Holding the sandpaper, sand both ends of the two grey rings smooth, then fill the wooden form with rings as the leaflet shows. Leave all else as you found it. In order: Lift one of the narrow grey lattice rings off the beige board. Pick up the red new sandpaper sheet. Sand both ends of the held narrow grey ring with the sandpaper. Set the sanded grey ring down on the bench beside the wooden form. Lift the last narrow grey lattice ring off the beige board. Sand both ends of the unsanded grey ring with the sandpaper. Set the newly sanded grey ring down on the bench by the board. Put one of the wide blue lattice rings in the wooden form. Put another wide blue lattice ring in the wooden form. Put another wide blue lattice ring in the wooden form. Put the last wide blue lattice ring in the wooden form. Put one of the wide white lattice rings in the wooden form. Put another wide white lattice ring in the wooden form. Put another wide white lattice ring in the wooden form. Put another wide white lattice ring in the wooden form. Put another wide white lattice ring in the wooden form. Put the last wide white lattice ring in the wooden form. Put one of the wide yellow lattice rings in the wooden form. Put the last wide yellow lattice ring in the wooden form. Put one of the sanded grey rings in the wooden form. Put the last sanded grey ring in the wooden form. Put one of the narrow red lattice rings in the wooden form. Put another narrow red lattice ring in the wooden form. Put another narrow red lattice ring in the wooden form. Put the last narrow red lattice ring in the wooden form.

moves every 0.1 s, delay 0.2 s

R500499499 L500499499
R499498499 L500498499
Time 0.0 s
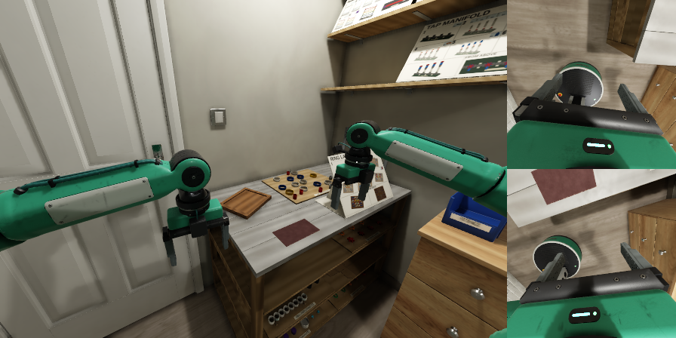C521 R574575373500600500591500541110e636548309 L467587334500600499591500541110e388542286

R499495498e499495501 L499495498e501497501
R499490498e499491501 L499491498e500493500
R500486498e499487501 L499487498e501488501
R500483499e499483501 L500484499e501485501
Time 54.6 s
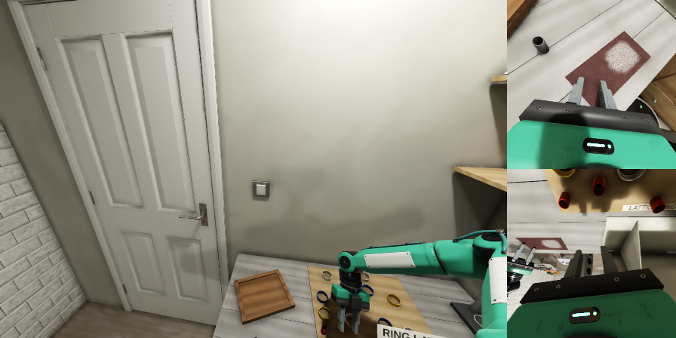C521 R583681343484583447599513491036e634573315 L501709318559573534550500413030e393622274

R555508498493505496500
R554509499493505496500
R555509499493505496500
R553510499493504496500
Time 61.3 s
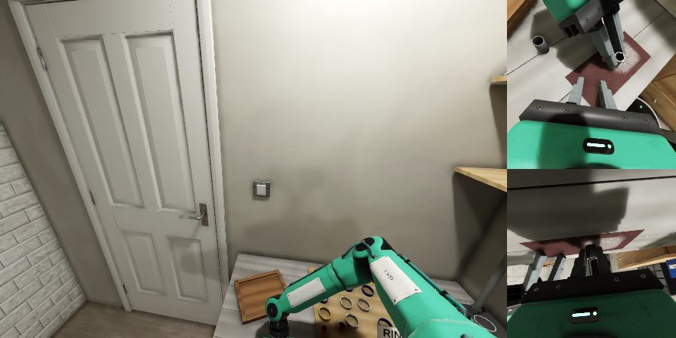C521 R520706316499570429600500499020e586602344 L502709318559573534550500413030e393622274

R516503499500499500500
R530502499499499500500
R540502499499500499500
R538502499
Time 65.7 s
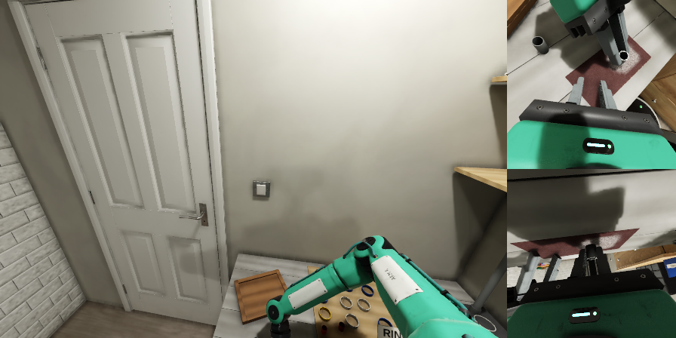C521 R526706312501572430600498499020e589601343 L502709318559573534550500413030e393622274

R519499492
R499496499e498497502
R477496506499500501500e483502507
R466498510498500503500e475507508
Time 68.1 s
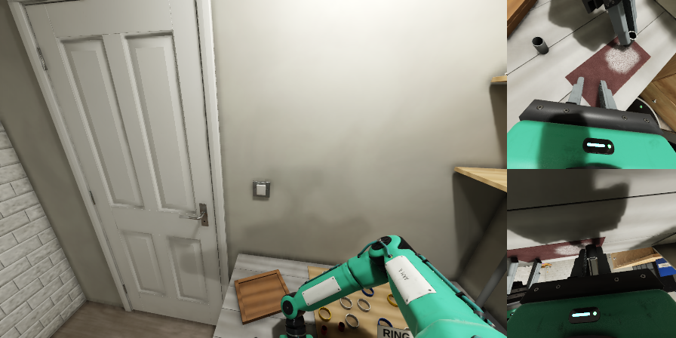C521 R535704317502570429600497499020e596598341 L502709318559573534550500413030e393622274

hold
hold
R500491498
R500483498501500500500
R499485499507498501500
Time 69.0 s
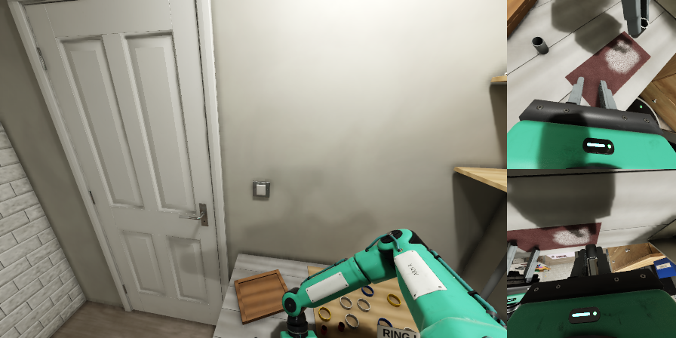C521 R535698316502579438600500503020e602591340 L502709318559573534550500413030e393622274

R498502498518495505500e510494496
R498502498518495505500e515501491
R499502498518495505500
R498501499518495505500
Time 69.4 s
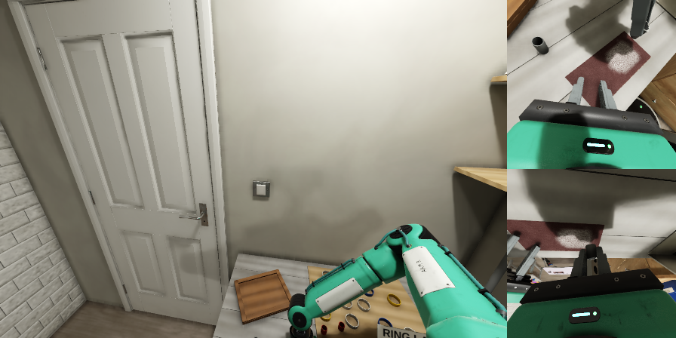C521 R535699316500592460599505511020e607589338 L502709318559573534550500413030e393622274

R498501498518495505500
R498501498518495505500
R498500498518495505500
R497500499518495505500
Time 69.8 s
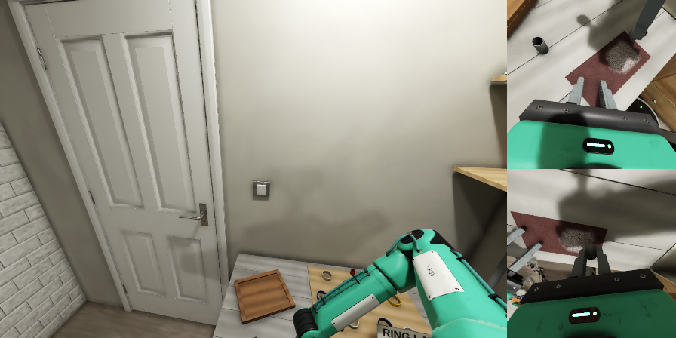C521 R534700315494599488597509521020e611590335 L502709318559573534550500413030e393622274

R498500499518495505500
R498500498518495505500
R498499498519495505500
R497498499519494505500
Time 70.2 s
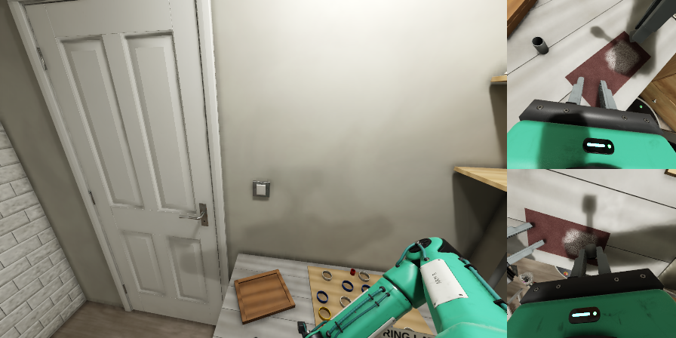C521 R534700314487598513595509530020e614595330 L502709318559573534550500413030e393622275

R497498499518494505500e503514491
R497498498518495505500
R497498497518495505500
R497498497518495505500e499516492
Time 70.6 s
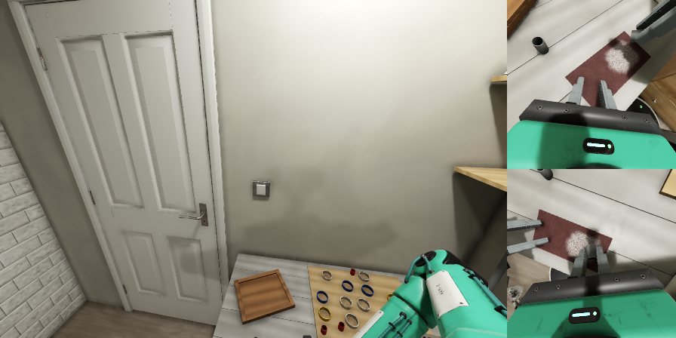C521 R533699314479592534592507539020e616601326 L502709318559573534550500413030e393622275

R497499498518495505500
R497502499517495505500
R498507498515495504500
R498512498510497503500
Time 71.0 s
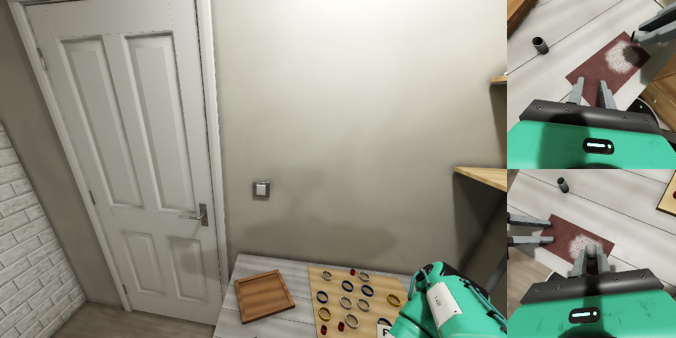C521 R532699314470579554589502546020e616608323 L502709318559573534550500413030e393622275

R499515498e492513499
R499510499e494506502
hold
hold
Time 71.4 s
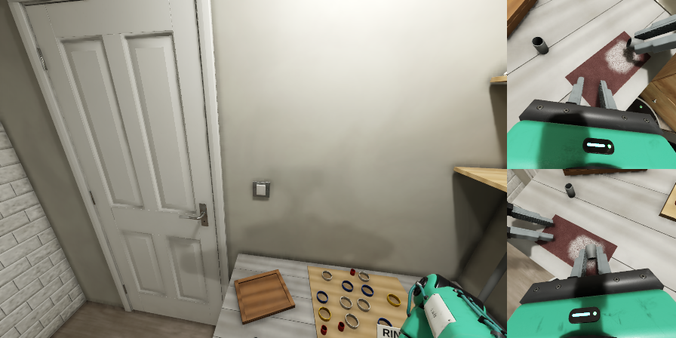C521 R531704313465571562587500549020e613613322 L502709318559573534550500413030e393622275

R500500499
hold
R500504500
R500507500
R499506499
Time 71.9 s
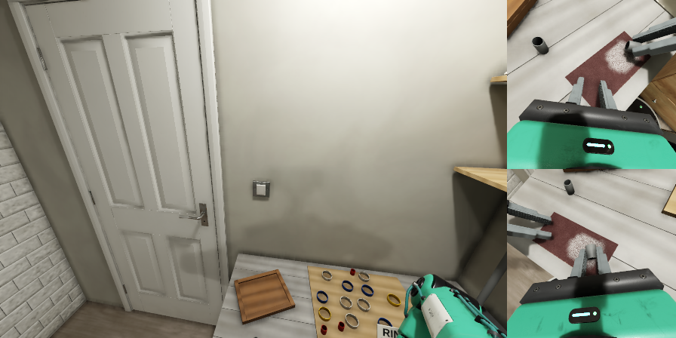C521 R531705313465571562587500549020e613613322 L502709318559573534550500413030e393622275

R499503499
R499502499
hold
hold
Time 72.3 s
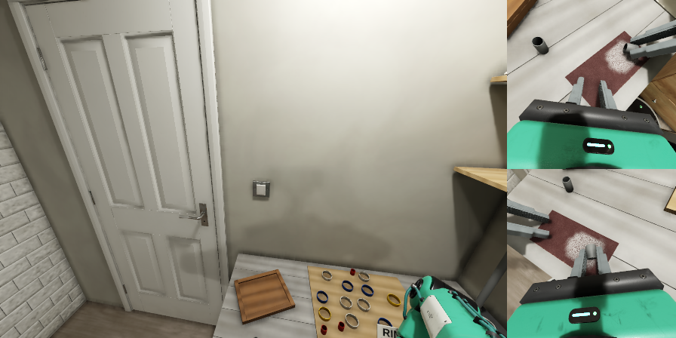C521 R531707313465570562587500549020e612615322 L502709318559573534550500413030e393622275

R500500499
R500500499499500500510
R500501500500500500505
hold
hold
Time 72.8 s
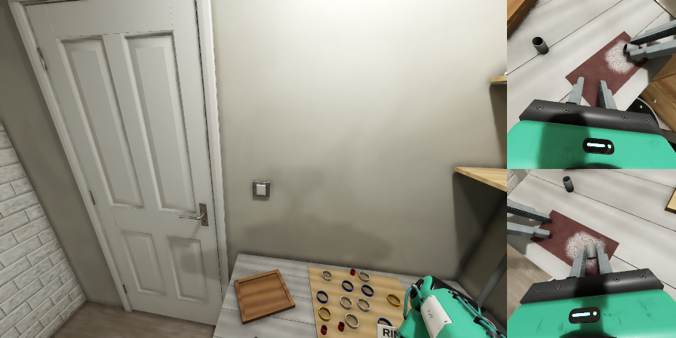C521 R531707313465570562587500549029e613614321 L502709318559573534550500413030e393622275

R499499499500500499511
R499498499
R499498499500500500500
hold
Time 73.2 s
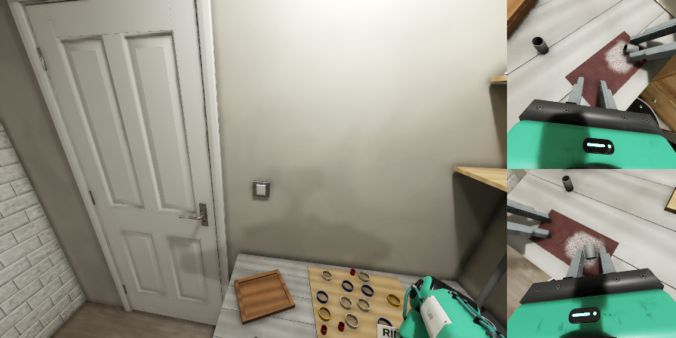C521 R531707313466571562587499549036e612615322 L502709318559573534550500413030e393622275

R500499500499500499500
R500498500493500496500
R499496500487500493500
R499495501483500491500e498480514
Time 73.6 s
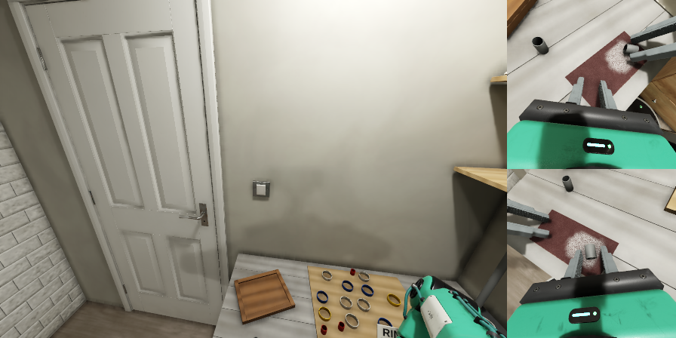C521 R531707313467574559587499549036e613613322 L502709318559573534550500413030e393622275

R499495500482500490500e495479516
R499496500482500490500e493481516
R499497500483500490500e491483516
R499498500483500490500
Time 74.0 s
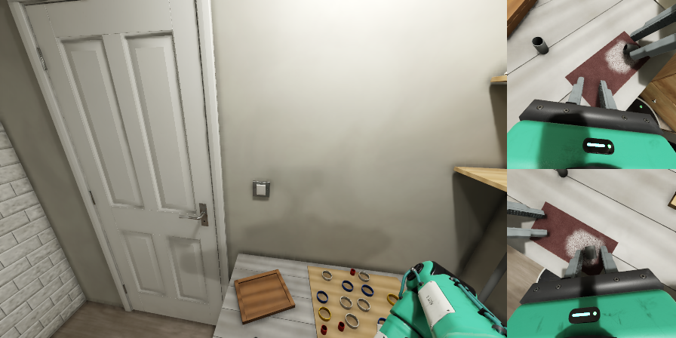C521 R531705313478590539587500549036e612605328 L502709318559573534550500413030e393622275

R500499500483500490500
R500499500483500490500
R500499500482501490500
R499499500482501489500
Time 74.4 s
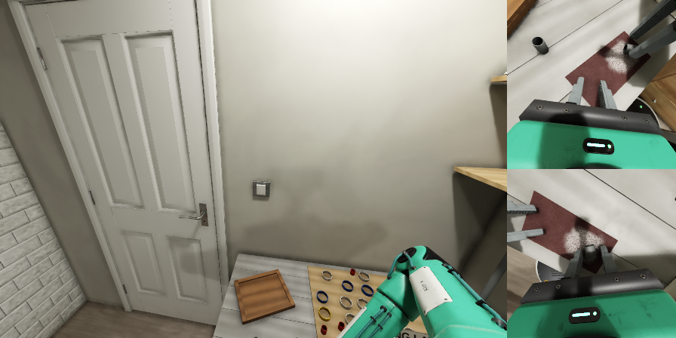C521 R531704313493599513587500550036e607599334 L502709318559573534550500413030e393622275

R499499500483500489500
R499498499483500490500e485498509
R500498499482500490500
R500499499482500490500
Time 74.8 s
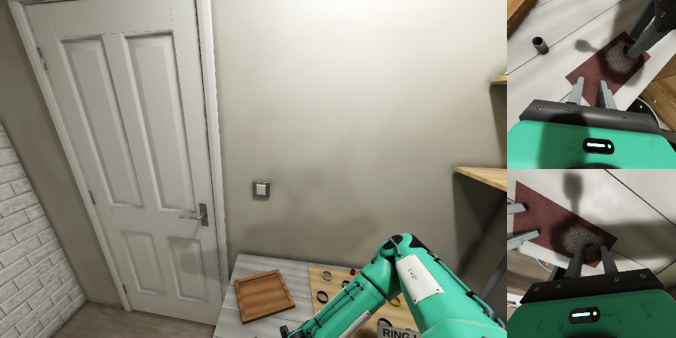C521 R531704313506599491587499549036e600596340 L502709318559573534550500413030e393622274

R499498500483500490500
R499498499483501490500
R499499499483501490500
R500500499483500490500
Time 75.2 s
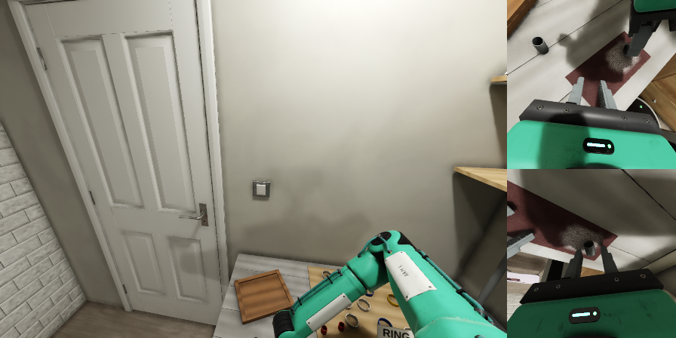C521 R531704314519592466587500549036e593596343 L502709318559573534550500413030e393622274

R499501499483500490500
R499502499483500490500
R499502499484500491500
R499501500490500494500
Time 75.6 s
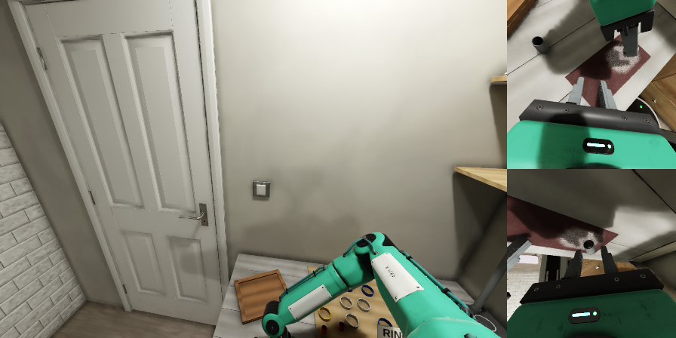C521 R531704313531577445587500549036e584601345 L502709318559573534550500413030e393622274

R500500499496500498500
hold
hold
R499505500501499500500
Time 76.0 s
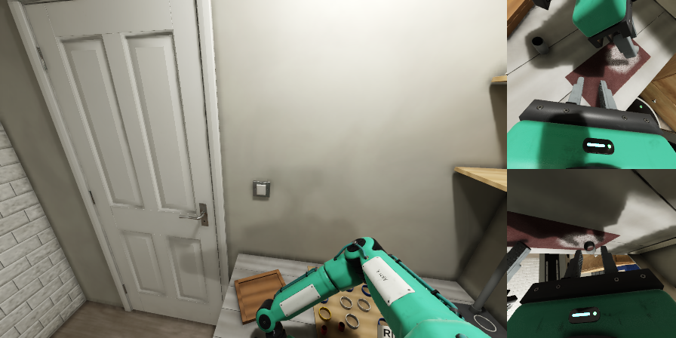C521 R531704313535570438587500549036e581604345 L502709318559573534550500413030e393622274

R498509499501499500464e492503501
R498508499501499500500
hold
hold
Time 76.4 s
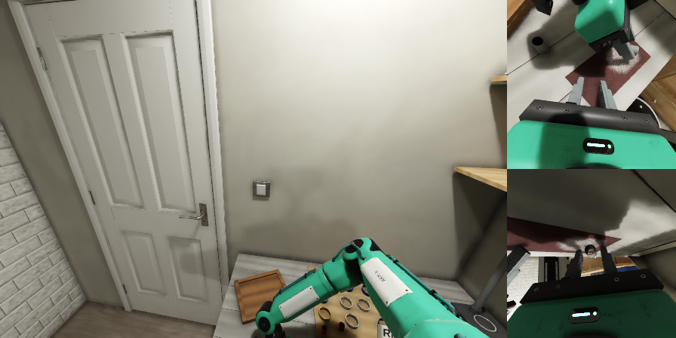C521 R531707313536571439586500550020e578605345 L502709318559573534550500413030e393622274

hold
hold
hold
hold
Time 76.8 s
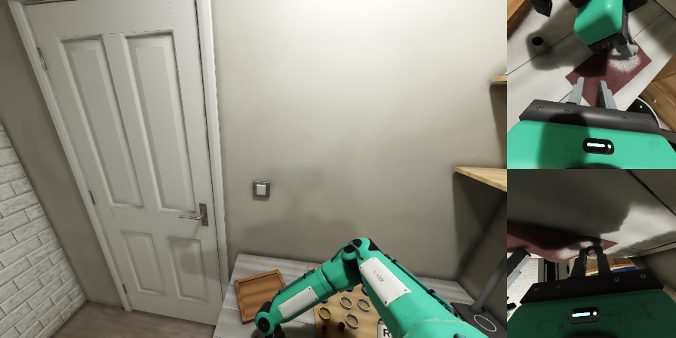C521 R531707313536571439586500550020e578605345 L502709318559573534550500413030e393622274

R500491499
R499482498501500501500
R498482499506500503500
R497488500511500506500
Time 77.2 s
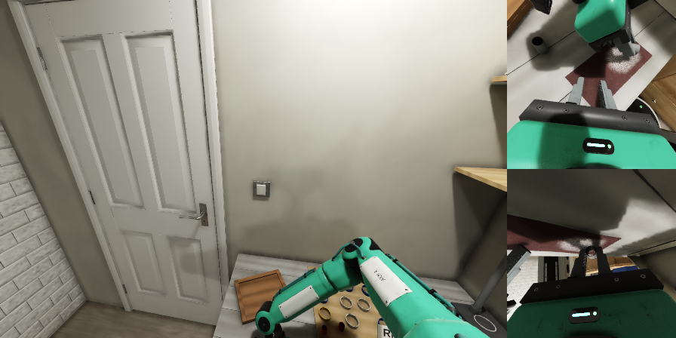C521 R531703313535572440586500551020e580602345 L502709318559573534550500413030e393622274

R496494501515500509500
R495498500516500510500
R495500500517500510500
R495500501517501510500e513490498
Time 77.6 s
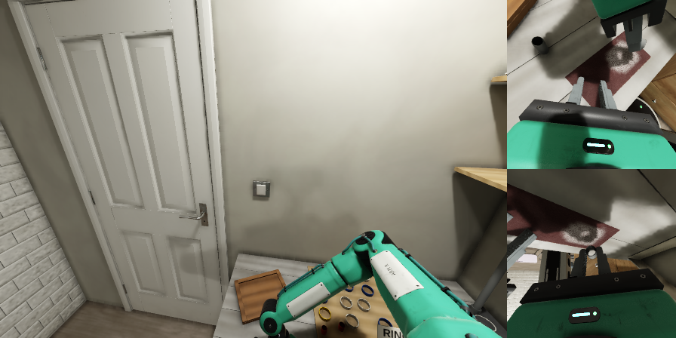C521 R529701313525587458586500551020e587597345 L502709318559573534550500413030e393622274

R495500500518500510500e513493497
R494500500518500510500
R494500500517500510500
R495500501517500510500
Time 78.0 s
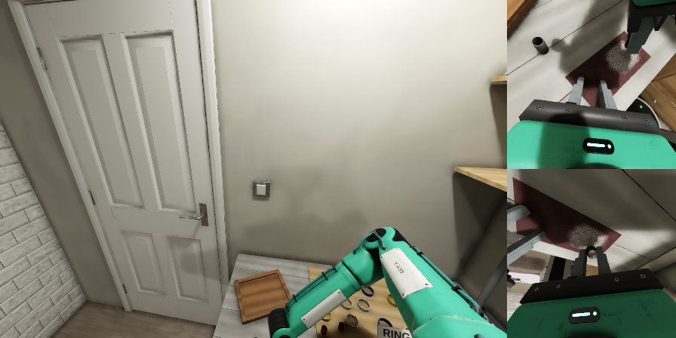C521 R527701314512598482587499550020e593594344 L502709318559573534550500413030e393622274

R495499501518500510500
R494498501518500510500
R494498501517500510500
R494498501517500510500
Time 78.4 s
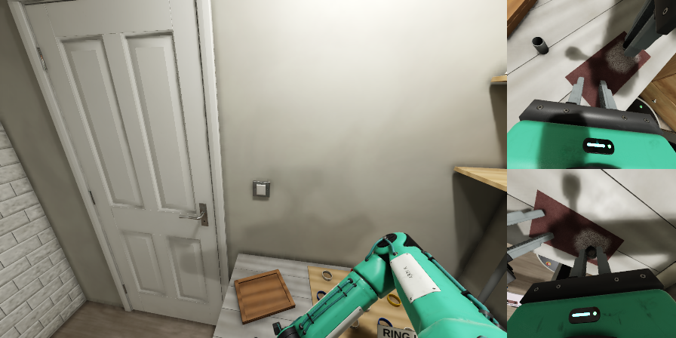C521 R525701314499600503587499550020e599597340 L502709318559573534550500413030e393622274

R494498501518500511500e510513489
R495497501518500511500
R495496500518500510500
R495496500518500510500
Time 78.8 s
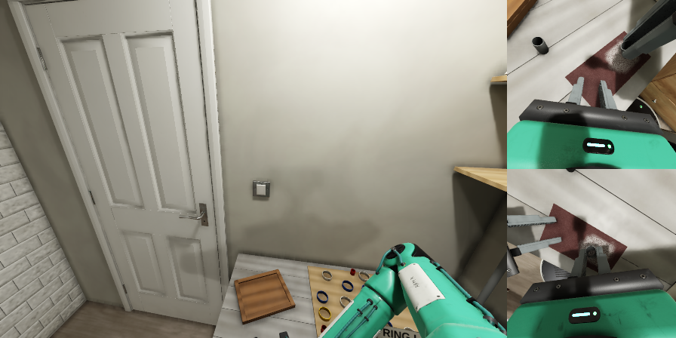C521 R523700315483594531587500549020e604602335 L502709318559573534550500413030e393622275

R494496500518500510500
R494497500518499510500e502518489
R495500501518499510500e498518490
R496505501516500509500
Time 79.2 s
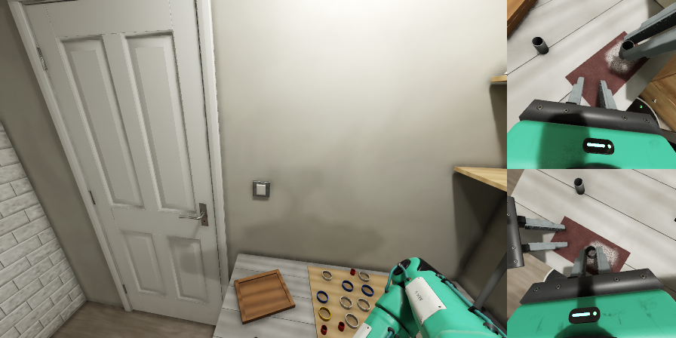C521 R521698315470579553587500549020e606610329 L502709318559573534550500413030e393622275

R498511500510500505500
R498515498
R499511499
hold
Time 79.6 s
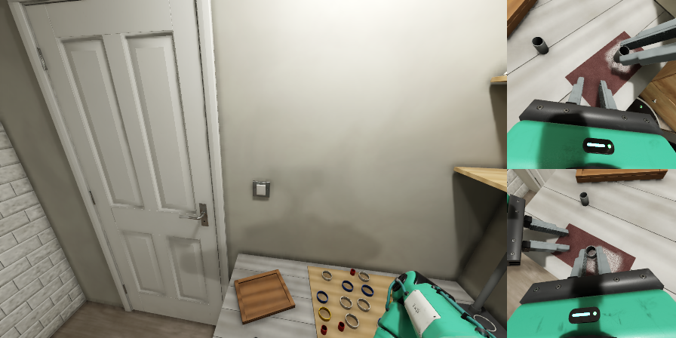C521 R520703315465570562587499549020e604617326 L502709318559573534550500413030e393622275

hold
hold
R499502499
R500507498
R500509498
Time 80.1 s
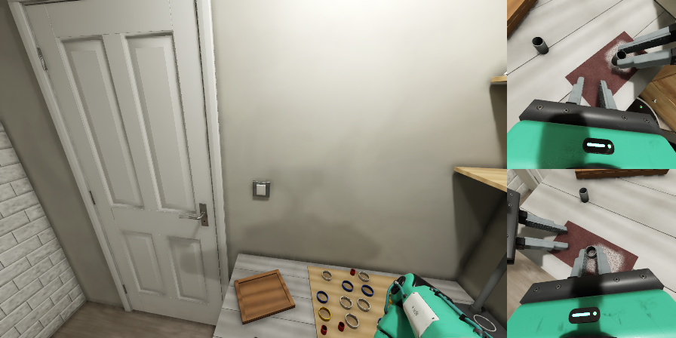C521 R520704315465571562587499549020e604618326 L502709318559573534550500413030e393622275

R500506499
R500505498499500500500
R500504498
hold
